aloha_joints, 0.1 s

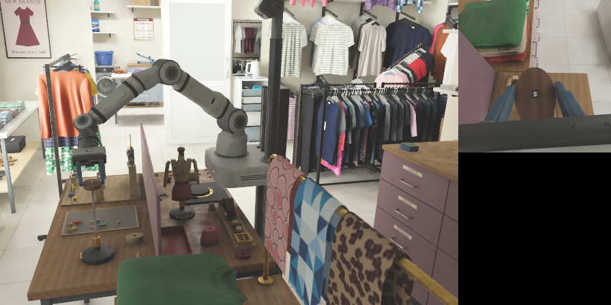R joints -20 50 75 55 56 73, 663 384 291, -6 70 -71, 100 9 0, 58. Torso joints 607. Base. Camera 565 1736 786, -26 -92 -29, -96 27 2
[-0.353, 0.869, 1.301, 0.956, 0.986, 1.269, 0.53, 0.607, 0.000, 0.000, 0.000]

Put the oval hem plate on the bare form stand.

[-0.353, 0.887, 1.303, 0.967, 0.974, 1.249, 0.44, 0.607, 0.000, 0.000, 0.000]
